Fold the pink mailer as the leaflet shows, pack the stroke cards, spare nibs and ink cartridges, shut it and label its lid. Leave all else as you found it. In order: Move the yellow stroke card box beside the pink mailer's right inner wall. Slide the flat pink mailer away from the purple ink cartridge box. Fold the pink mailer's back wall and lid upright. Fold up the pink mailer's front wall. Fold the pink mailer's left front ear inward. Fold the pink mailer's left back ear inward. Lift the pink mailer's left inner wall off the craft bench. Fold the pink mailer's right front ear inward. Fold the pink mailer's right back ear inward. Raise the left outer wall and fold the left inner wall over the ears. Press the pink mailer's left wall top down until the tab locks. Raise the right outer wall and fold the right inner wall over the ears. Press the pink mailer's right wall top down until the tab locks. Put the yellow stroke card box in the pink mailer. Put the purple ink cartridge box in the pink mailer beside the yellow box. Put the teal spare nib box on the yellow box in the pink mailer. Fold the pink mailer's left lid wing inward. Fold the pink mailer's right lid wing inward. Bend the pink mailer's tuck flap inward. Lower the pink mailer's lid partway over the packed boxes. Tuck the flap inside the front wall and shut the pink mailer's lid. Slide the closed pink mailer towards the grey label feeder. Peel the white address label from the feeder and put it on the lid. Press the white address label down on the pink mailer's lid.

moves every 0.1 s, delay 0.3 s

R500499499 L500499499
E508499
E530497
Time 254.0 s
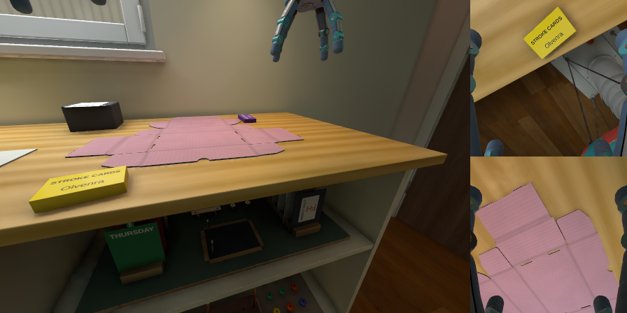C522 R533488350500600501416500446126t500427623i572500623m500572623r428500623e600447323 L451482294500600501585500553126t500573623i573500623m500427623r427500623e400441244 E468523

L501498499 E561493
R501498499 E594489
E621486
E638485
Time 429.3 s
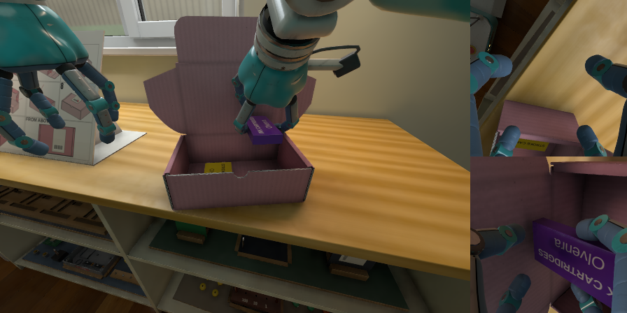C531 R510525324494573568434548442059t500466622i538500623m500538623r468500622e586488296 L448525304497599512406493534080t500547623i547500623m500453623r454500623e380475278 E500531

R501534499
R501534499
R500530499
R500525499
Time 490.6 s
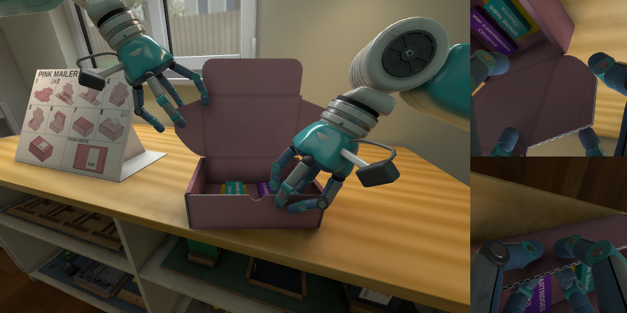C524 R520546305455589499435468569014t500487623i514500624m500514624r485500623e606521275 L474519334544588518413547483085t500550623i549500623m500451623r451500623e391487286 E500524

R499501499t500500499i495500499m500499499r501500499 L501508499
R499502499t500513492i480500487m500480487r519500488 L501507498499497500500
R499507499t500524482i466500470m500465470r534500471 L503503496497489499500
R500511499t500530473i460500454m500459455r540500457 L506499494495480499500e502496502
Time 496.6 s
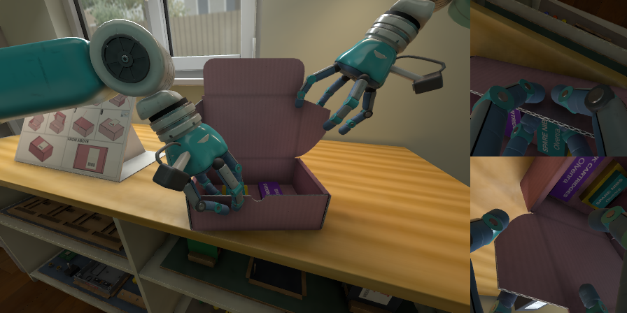C524 R542519333454587516413452513086t500450623i549500623m500549623r450500623e615503280 L498547305545589501439532428012t500511623i512500624m500485623r488500624e404509285 E500524

R500507498499503500500 L501502499i500500499m500505500
R497503496497512500500 L501507499t500491495i488500493m500509495r511500494
R494500493495520501500 L501511499t500478486i471500479m500525481r528500480e500503499
R492498492494524501500 L500510499t500470476i461500462m500536465r538500464
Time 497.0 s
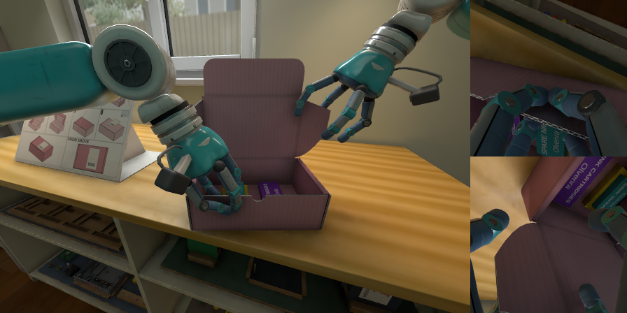C524 R541523333455588516413453515086t500450623i549500623m500549623r450500623e615505279 L498548305545589501439532428007t500509624i509500624m500489624r489500624e405510285 E500524

R492497492493524500500 Lt500469473i460500457m500537460r539500459
R491496492493524500500 Lt500470473
R491496492492524500500
R489496493491524501500
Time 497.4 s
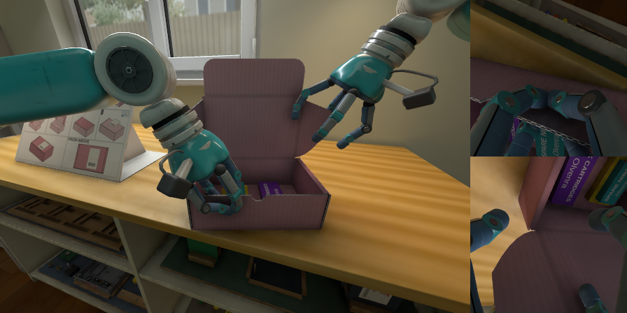C524 R539523331459588522421453540086t500450623i549500623m500549623r450500623e614506279 L498549305546589501439533428001t500506622i507500622m500492622r492500622e404510285 E500524

R487496494491523502500r502500500
R486494494490522505500r503500500e483506507
R486493494489519509500r505500500
R485492494488512514500m500503500
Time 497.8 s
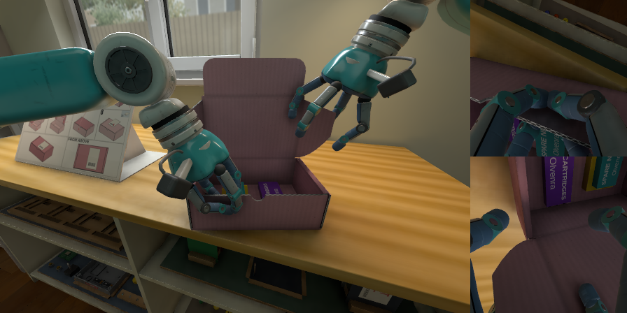C524 R535522327467591525441460570085t500450623i549500623m500549623r448500623e610506282 L498549305546589502439533428001t500506622i507500622m500492622r492500622e404510285 E500524

R485491493489503518500r506500500
R487492493494494519500m500503500r507500500
R489494494499486518500m500501500r508500500
R491496496503481515500m500499500
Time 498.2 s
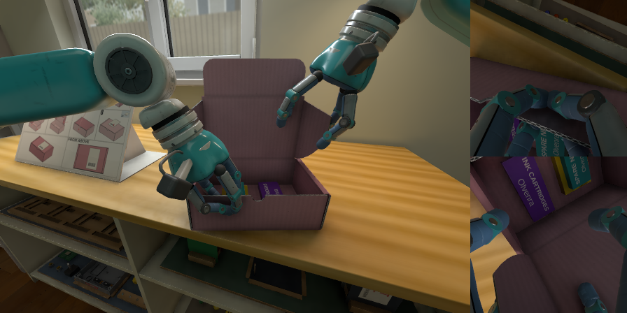C524 R528519324458589517469468590085t500450623i549500623m500549623r447500623e604511283 L498549305546589502439533428001t500506622i507500622m500492622r492500622e404510285 E500524

R493498498506480512500m500499500r509500500
R493499499507483508500
R495500500506488504500r507500500
R505499492503493499500
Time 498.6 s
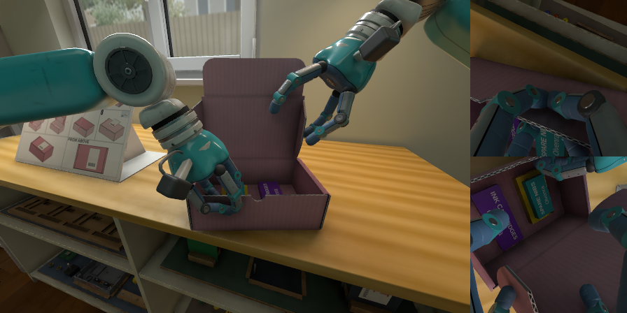C524 R523517321435576504458460582086t500451623i549500623m500550623r448500623e604517279 L498549305546589502439533428001t500506622i507500622m500492622r492500622e404510285 E500524

R515498482501497495500
R516497472501499494500r501500500
R511495469503498493500t500496500i504500500m500504500r496500500
R507485479513491489500t500488500i512500500m500512500r484500500
